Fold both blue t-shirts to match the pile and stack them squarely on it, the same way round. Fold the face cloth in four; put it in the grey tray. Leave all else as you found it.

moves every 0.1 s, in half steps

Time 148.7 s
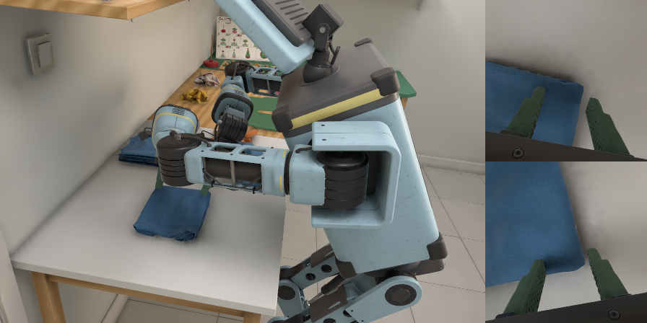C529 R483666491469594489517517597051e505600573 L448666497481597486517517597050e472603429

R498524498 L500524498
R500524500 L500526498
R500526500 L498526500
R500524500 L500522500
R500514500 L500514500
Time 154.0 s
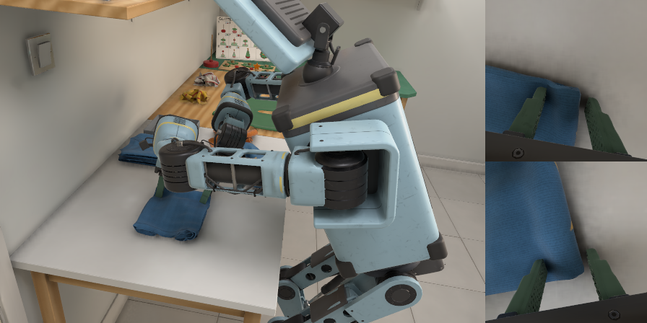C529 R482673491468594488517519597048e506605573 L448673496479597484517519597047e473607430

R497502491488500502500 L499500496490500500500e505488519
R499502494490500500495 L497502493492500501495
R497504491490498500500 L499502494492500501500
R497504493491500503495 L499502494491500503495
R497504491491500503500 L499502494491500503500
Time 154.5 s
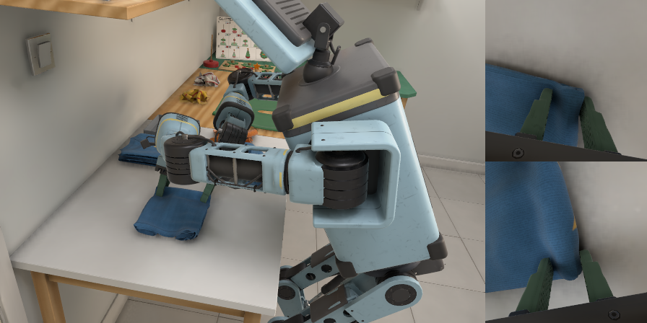C529 R482673489466592480517527595034e509606576 L448672495478595476516527595033e474605433

R497504491492500501494 L497502493492500501495
R498504490490500500500 L497504491490500500500
R497504491490500502495 L497502491492500501495
R497504493490500502500 L497504491492500501500
R497504493490500500494 L497502493492500501494
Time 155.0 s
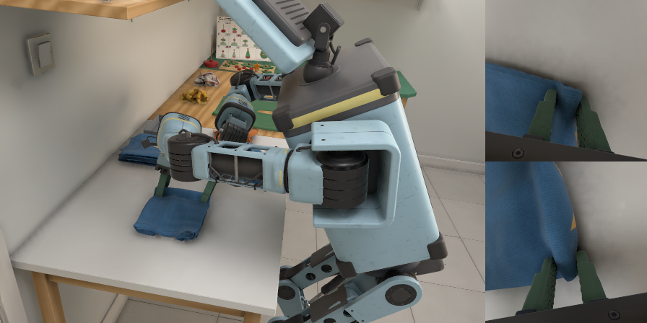C529 R482673488465590473517534592025e511608578 L448672493477593470516534593025e476605436

R497504491490498500500 L499502494491500503500
R497502493491500503494e507500505 L499500494491500503495
R497504493491500503500 L497502493492500501500
R497502493492500501500 L499502496494500501500
L498502498496500501500
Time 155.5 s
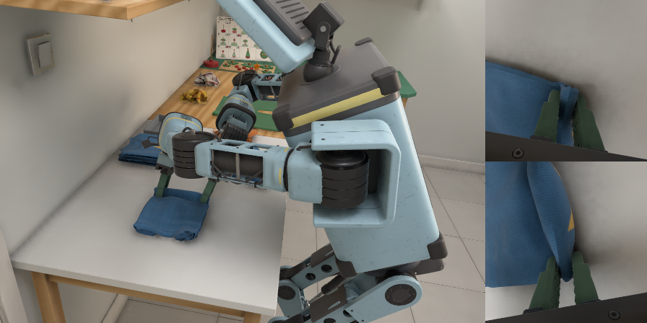C529 R482673486464587466516542590015e513609580 L447672492476590463515542590016e477605439

hold
hold
R500504498500500500495 L500502498500500500494
hold
L498502500500500500494
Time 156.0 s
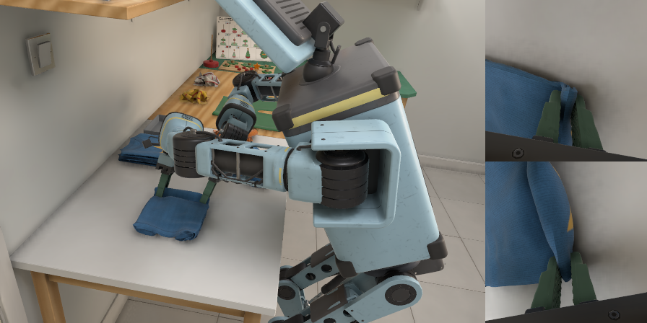C529 R482673486464587465516542589013e514609580 L448672491476589462515542589014e478605440

L498502500
R498502500500500500497
R498502500500500500495 L500502500500500500493
R500502500
L500504500
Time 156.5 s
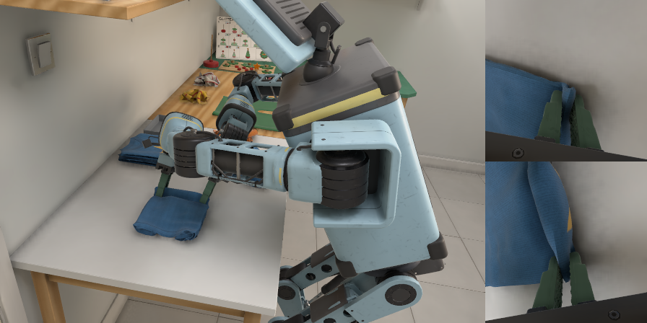C529 R481673486464586465516543589010e514609580 L447672491476589461515543589011e478605440

R500504500500500498495 L498504500502500500494
R500504500500500498495 L498504500502500500494
R500504500502500500495
R500504500502500500495 L500504500
R502504500502500498495
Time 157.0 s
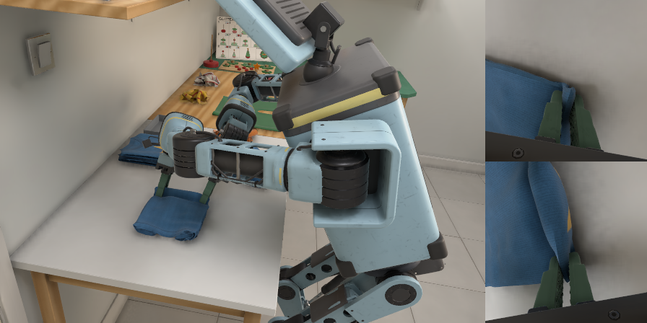C529 R481673486463586465515543589009e514609580 L447672491475589462515543589011e478605439

hold
hold
R500504502
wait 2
R500482498506500499500 L498484498504500499500
R501460496510500498500 L499464496510500498500
R499448492512500498500 L497452493512500498500
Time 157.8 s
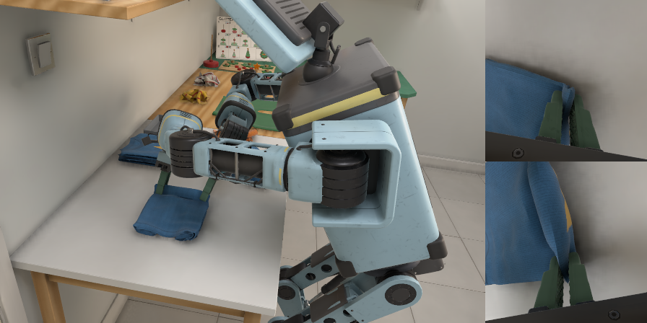C529 R481669485464588468516539591008e511607578 L447668491476590465516539591010e475603436

R500446490512500498500e465454474 L497450491513500496500
R500444490521500497500 L499446492519500495500
R498440490527500494500 L498440490527500496500
R498438488531500493500 L496438485531500495500
R498438488531500495500 L496440485531500495500
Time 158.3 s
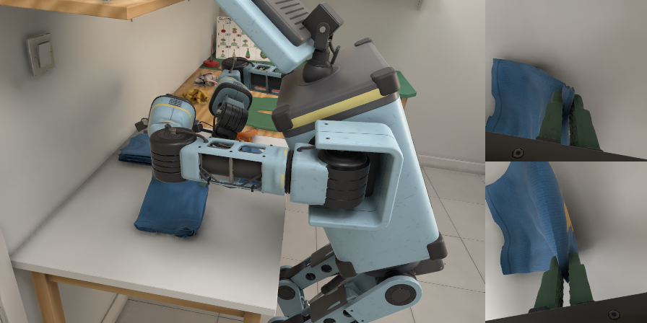C529 R481653482468594486517520596008e500593567 L447653488480597484517520597010e468597421

R498438488531500495500 L498438488531500495500e482480431
R500438488531500495500 L498436488529500494500e486480431
R498438490531500495500 L496438489529500494500e491486440
R495440491529500494500 L495442491529500494500e494494446
R495438493527500494500 L493440493527500494500e496488447
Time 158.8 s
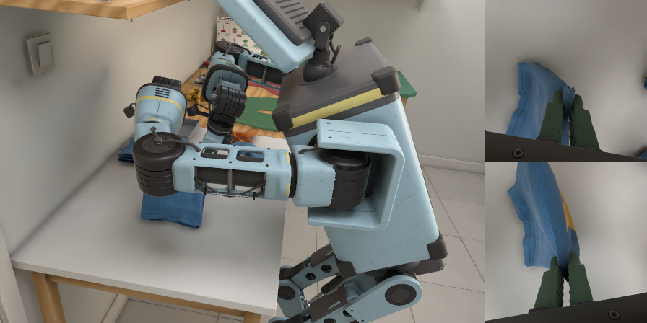C529 R480636479473595513517492598008e492577549 L446636485484598511517491598009e465593403

R497440493527500494500e497430441 L495442493527500494500e497494453
R495436493529500496500e507404438 L495436495529500496500e499496453
R495438495529498496500e517404440 L495440493527498496500
R497448504525492496500e518430460 L495448493523492497500
R498456514519486497500e521446483 L493456495519486497500
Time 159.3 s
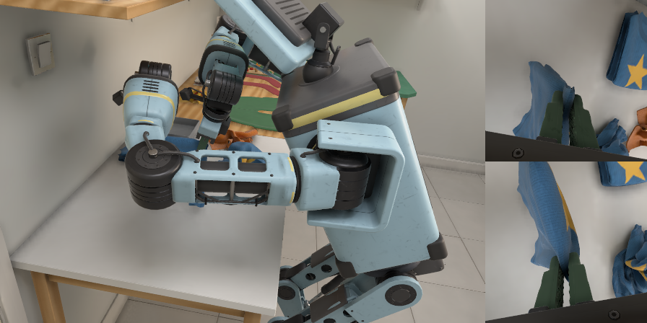C529 R479621478476590535514467593008e494556535 L445621483487593534514468594009e464591392

R497460518516482498500e523448493 L494460499516482498500
R497462520514482498500e522456499 L494462497514480498500
R495472521510476500500 L493472493510476500500
R492482527504472501500 L493484491504472501500
R491488529502468500500 L493488493500468500500
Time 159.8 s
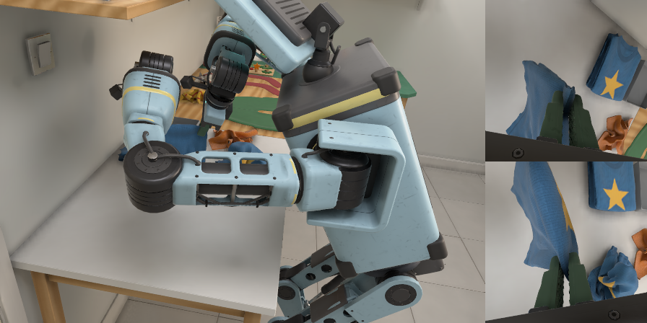C529 R477612484468587539495458590008e499548538 L443612482480589541495458590009e465589388

R491490529500468500500 L493490493500468500500
R490494527500468500500 L496494489500468500500
R488498526500468498500 L498498490500468500500
R486500526500468498500 L498500490500468500500
R486500526500468500500 L499502492498468500500
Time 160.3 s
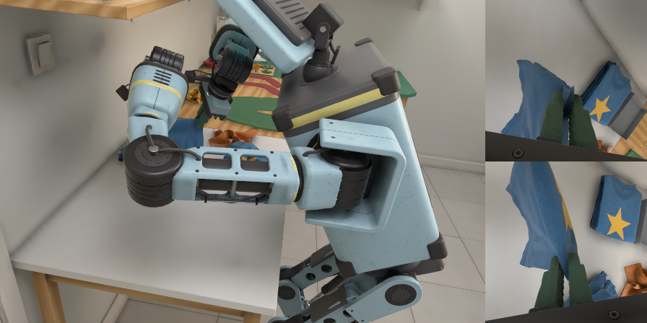C529 R474611491459587528468458585008e503550552 L442611479470589533468457585009e465587388

R486500526500468500500e514526555 L501500492498468500500
R486500526500468500500e516528555 L501500492500468502500
R484502526500470500500e522520556 L501500492500468502500
R482500524500470500500 L503500494500468500500
R482500524500468500500 L505500495500468500500
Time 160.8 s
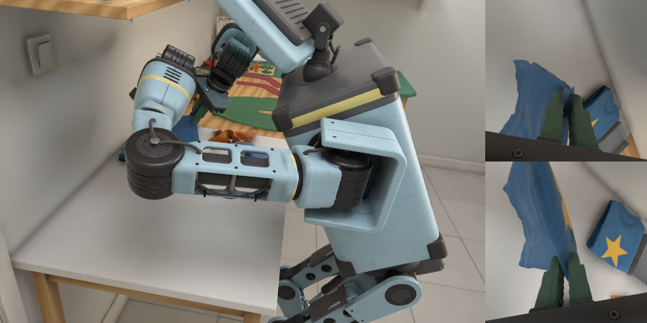C529 R470611498452587514445458572008e508555566 L443611477461589523445457572009e465585391

R480500523500468500500 L505500495500468500500
R480500523500468500500 L507500495500468500500
R479500521500468500500 L507500495498468500500e501482522
R479500521500468500500 L507500497498468500500e502474516
R477500521502468500500 L508500499500468500500e503462517
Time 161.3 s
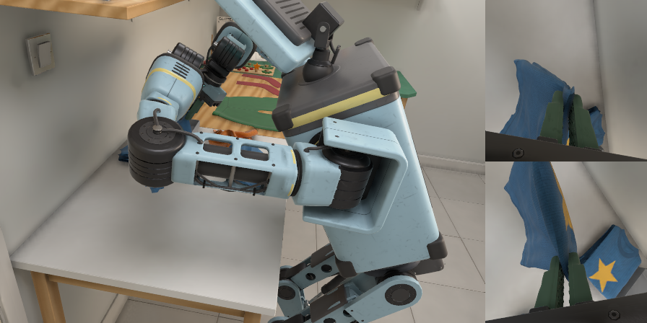C529 R464611504450586499426458553008e515562578 L444611476456589510426458552009e465581396

R477500519502468498500 L510500500500468500500e503460517
R477498517500468498500e524518530 L508498499500468500500e505458519
R477498517500468500500e522516526 L510500502500468500500e507460523
R476498514500468500500e519516521 L512500504500468500500e506460525
R476502514500468500500e515520519 L512502502500468500500e510462528
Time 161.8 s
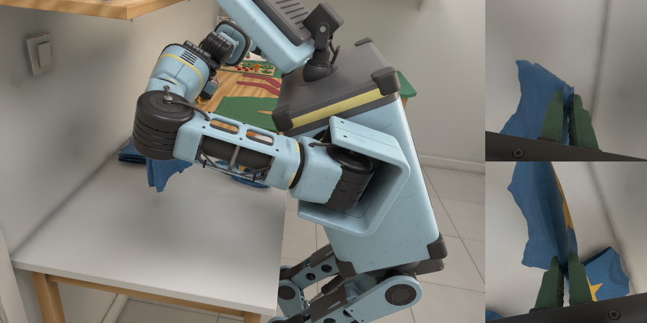C529 R458611509453587486414458529008e520567585 L447611477455589497414457528008e467570402

R476498512500468500500e512516514 L510498502500470500500e510464526
R485498508500480500500 L506500501500482500500e507478517
L502500500
hold
hold
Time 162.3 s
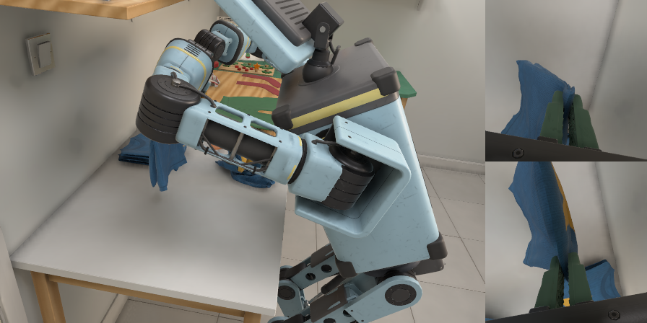C529 R454611511455587479411458516008e522569587 L448611477456589490411457516008e468565405

hold
hold
hold
hold
hold
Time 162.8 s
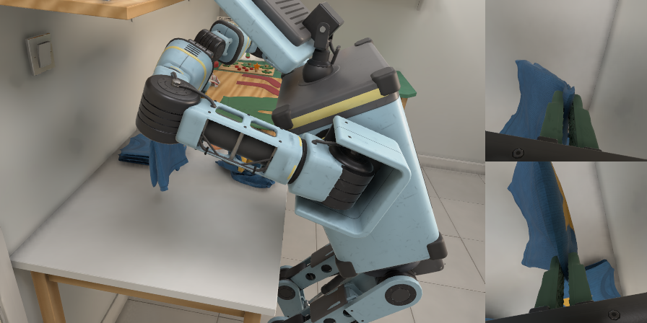C529 R454611511455587479411458516008e522569587 L448611477455589491411457516008e468565405

L500500500500498498500
hold
hold
hold
hold
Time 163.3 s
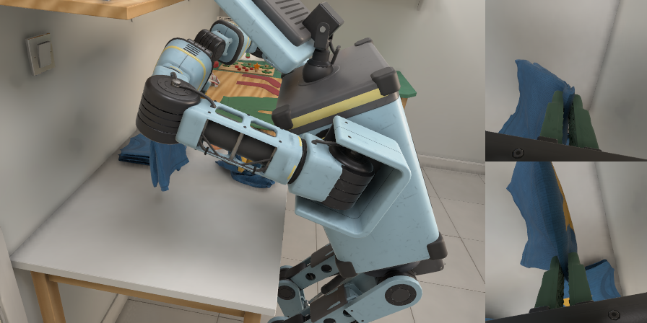C529 R454611511455587479411458516008e522569587 L448611477456589490411458515008e468565405

hold
hold
hold
hold
hold
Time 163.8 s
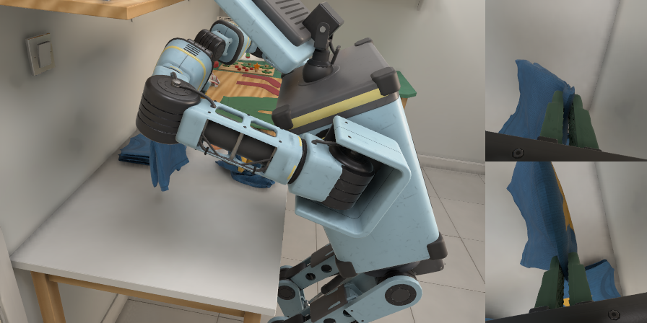C529 R454611511455587479411458516008e522569587 L448611477456589490411458515008e468565405

hold
hold
hold
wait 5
B500497500
B500493500
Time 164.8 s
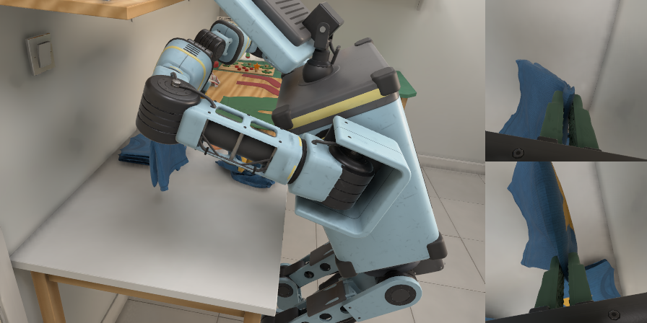C529 R454611511455587479411458516008e522569587 L448611477456589491411458515008e468565406

B500488500
B500483500
B499478500
B499475500
R502500502 B500472500
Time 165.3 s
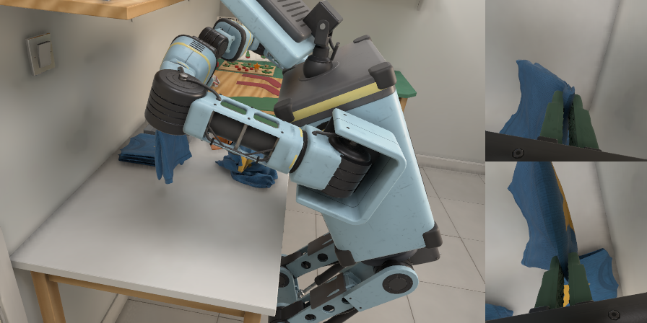C529 R457611522455587479411458516008e524569597 L451611488456589490411458515008e470565415

B500469500
B499466500
B499464500
B499463499
B500462499
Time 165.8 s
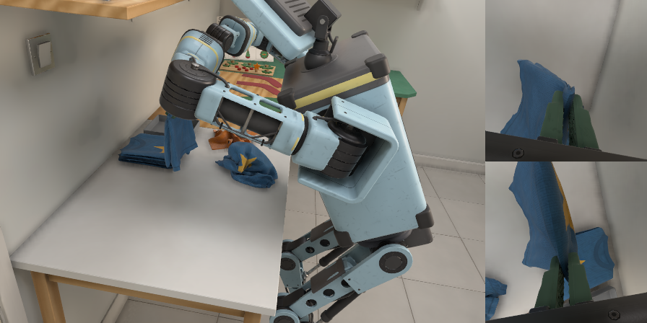C529 R460611541455587479411458516008e527569615 L454611507456589490411458516008e474565433

R500500500500498500500 B500463500
B499463500
B499465500
B499466500
B500469500
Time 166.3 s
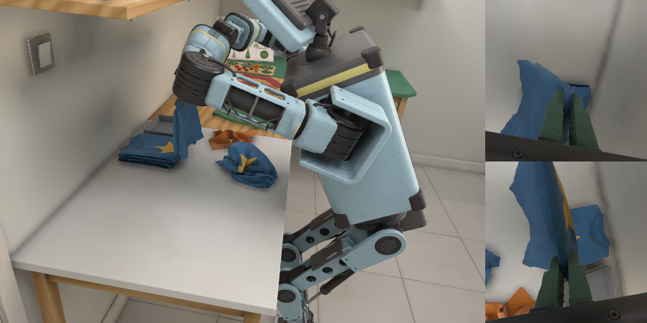C529 R464611558455587478411458516008e531569634 L458611524456589490411458516008e477565453

B500472500
B500476500
B499480500
B499484500
B500488500
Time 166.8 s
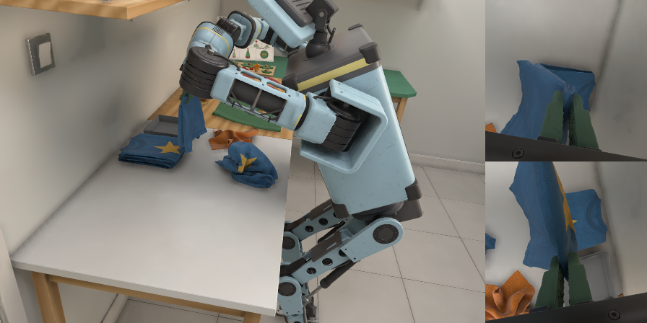C529 R466611571455587478411458516008e534569646 L460611537456589490411458516008e480565465

B500493500
R498500500500500500500
hold
hold
hold
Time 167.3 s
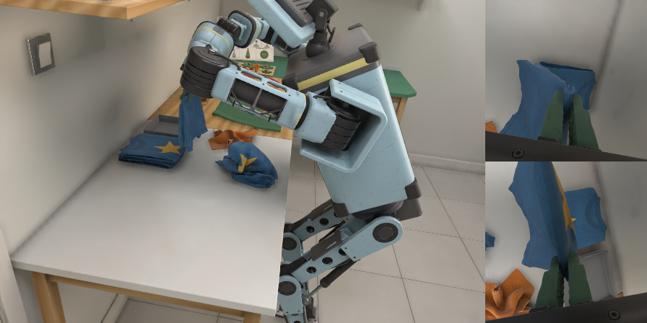C529 R466611572455587478411458516008e534570648 L460611538456589491411458516008e480565466

hold
hold
hold
hold
hold
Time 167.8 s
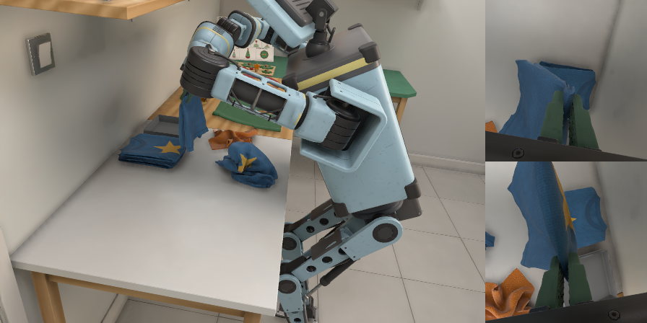C529 R466611572455587478411458516008e534570648 L460611538456589490411458516008e480565466

hold
hold
hold
hold
hold
hold
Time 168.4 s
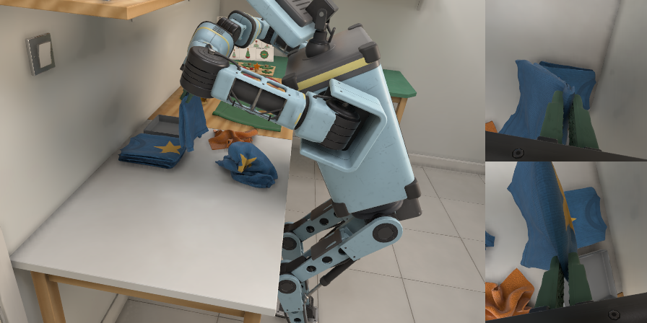C529 R466611572455587478411458516008e534570648 L460611538456589490411458516008e480565466

hold
hold
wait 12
R477502505501500504500 L477502505501500504500
R452504511502500510500 L452504511500500510500
R441506513502500512500 L441506513502498512500
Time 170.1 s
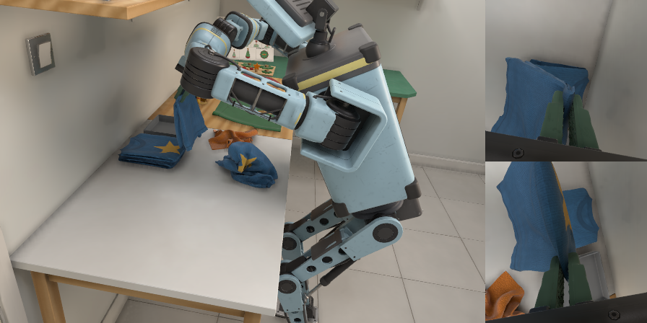C529 R462611573452585479412455516007e533570647 L456611539453588491412455516008e480566467

R441504513502500512500 L441506513502500512500
R444504512502500512500 L444504512502500512500
R444502512502500512500e487502490 L444504512502500512500
R443504514502500512500 L444506512502500512500
R443502514502500512500 L443506514502500512500e502502512
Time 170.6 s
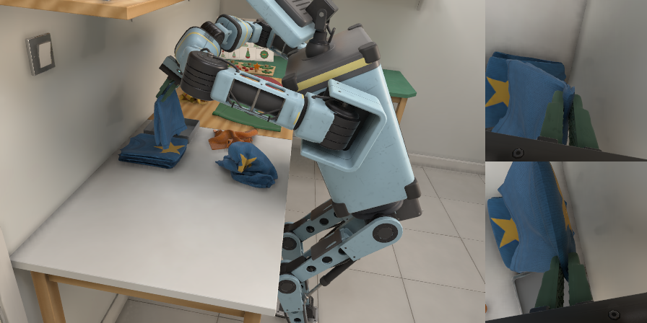C529 R444613577442579481418444514007e529572645 L439613543443582492418444515008e480569470

R443504514502500512500 L443504514502500512500
R444504512502500512500 L444502512502500514500
R446504510502500512500 L448504510502500512500
R450504509502500512500 L450506509502500510500
R452504509500500510500e486506488 L452506509502500510500
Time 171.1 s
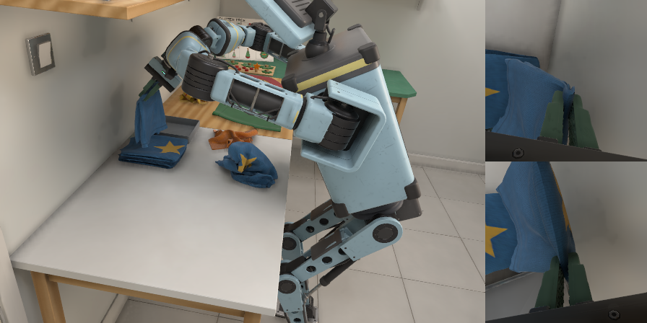C529 R430614580434573482425436513007e524576642 L424614546435576494424436513008e480571475

R452504509500500510500e486506488 L452506509502500510500
R452504509502500510500e484506485 L452506509502500510500
R452506509502500510500e484506485 L452506509502500510500
R452506509500500510500 L452506509503500509500
R454504507500500510500 L454504507503500509500
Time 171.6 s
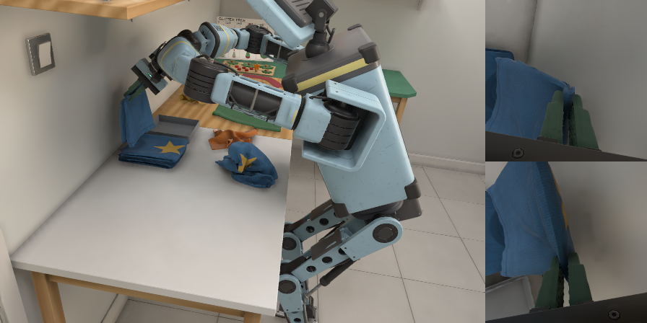C529 R417616582428568483430429513007e520578637 L411616548429570495430430512008e480574480

R463504506 L463504506501500508500
R471504504501500504500 L473506504
R477504505501500504500 L477506503501500504500
R479506505501500504500 L479504505501500504500
R477506505501500504500 L477504505
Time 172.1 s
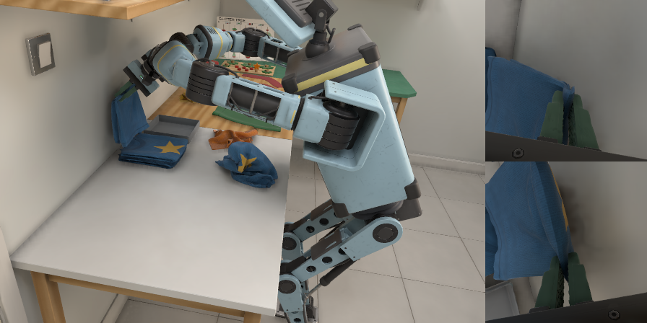C529 R410617583426565483433427512007e517580634 L404617550426567495433427512008e481578484

R479504505 L479504503499500504500
R488502502500500502500 L488504502
hold
R500498500
hold
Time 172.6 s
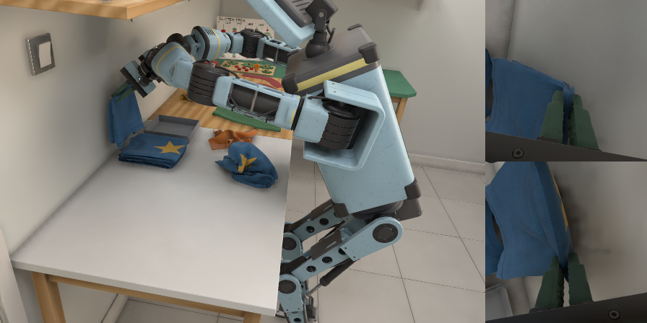C529 R408618584425564483434426512007e515581632 L402618550425566495434426512008e481579486

hold
hold
hold
R500500498
hold
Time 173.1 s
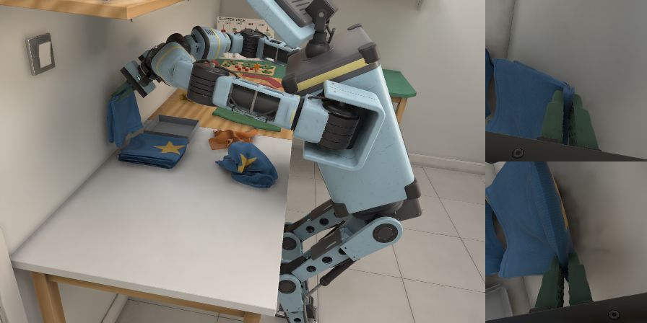C529 R407618584425564483434426512007e515581632 L402618550425566495434426512008e481579486

hold
hold
hold
hold
hold
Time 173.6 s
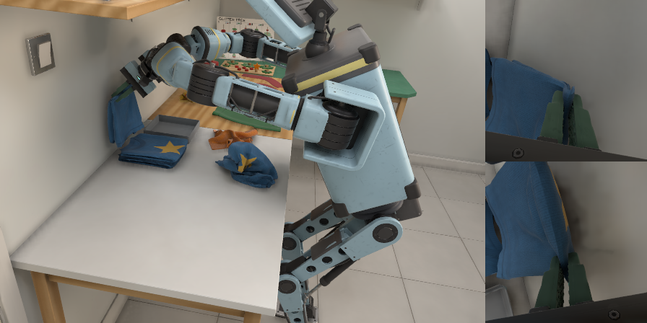C529 R407618584425564483434426512007e515581632 L402618550425566495434426512008e481579486

hold
hold
hold
hold
hold
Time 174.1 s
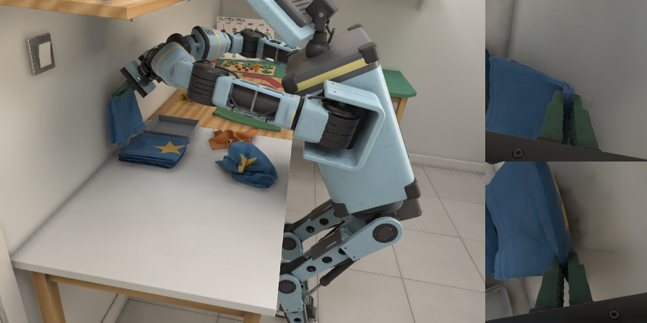C529 R407618584425564483434426512007e515581632 L402618550425566495434426512008e481579486

hold
hold
hold
hold
hold
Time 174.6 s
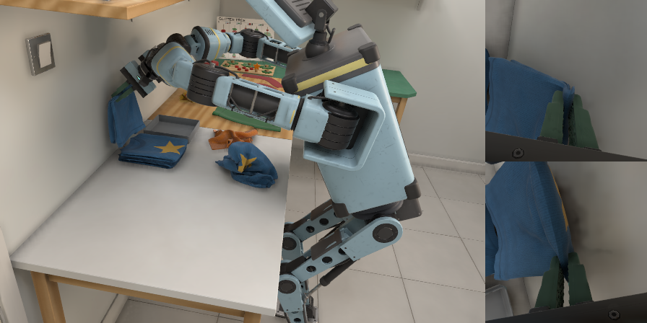C529 R407618584425564483434426512007e515581632 L402618550425566495434426512008e481579486

hold
hold
hold
hold
hold
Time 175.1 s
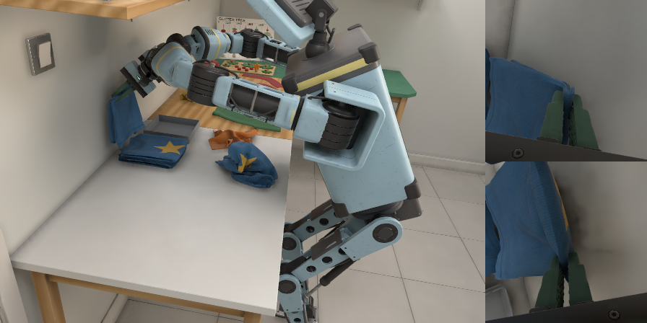C529 R407618584425564483434426512007e515581632 L402618550425566495434426512008e481579486

hold
hold
hold
hold
hold
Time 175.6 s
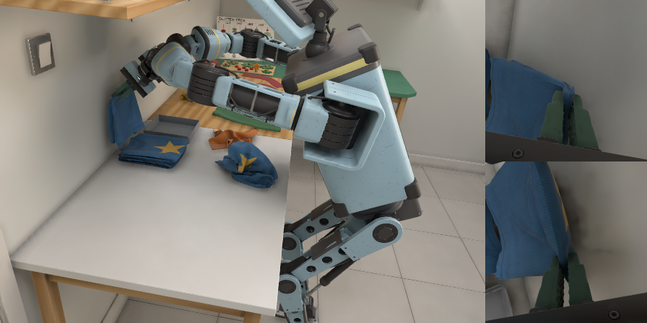C529 R407618584425564483434426512007e515581632 L402618550425566495434426512008e481579486

hold
hold
hold
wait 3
R494502501501500504500 L494502501502500502500
R488504502 L488506502501500504500
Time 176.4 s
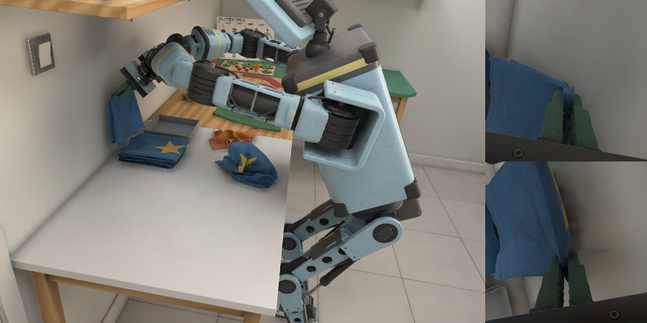C529 R407618584425564484435425512007e515581632 L401618550425566496434425512008e481579486

R486508502501500504500 L486508502501500504500
R488508502501500506500 L488508500501500504500
R496510499 L496510499
R502510498 L502512500
R506512499 L506512499500500502500
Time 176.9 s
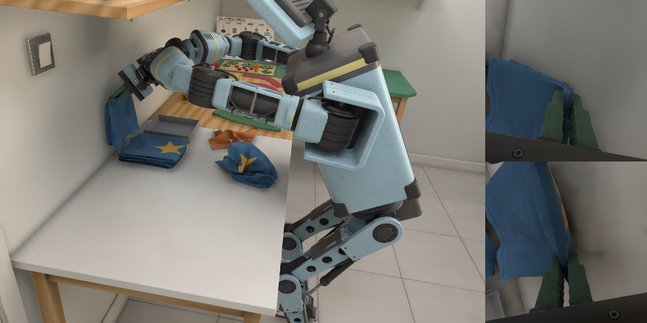C529 R405620584423561484437423511007e515583632 L399620550423564496436424511008e481581487

R510514500 L510514498e497496491
R518514499 L517512497
R525512498 L525510496
R529512494 L529512494
R529510494 L529510494
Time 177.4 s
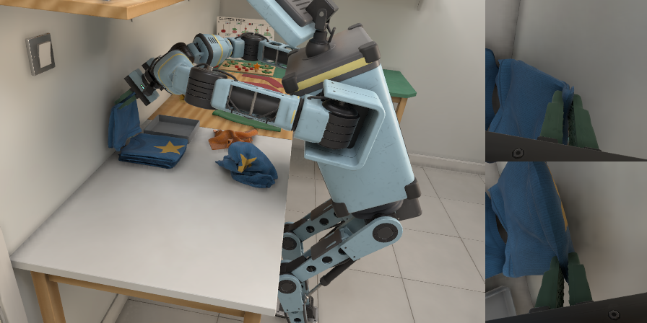C529 R410624583423561484437423511007e517585635 L404624549423563496437423511008e480580482

R531512495498500498500 L529510494500500498500
R533514497499500496500 L533514495499500496500
R533514497501500496500e512496514 L533514495499500496500
R533514495501500496500 L533514497499500496500
R521508497 L519508497
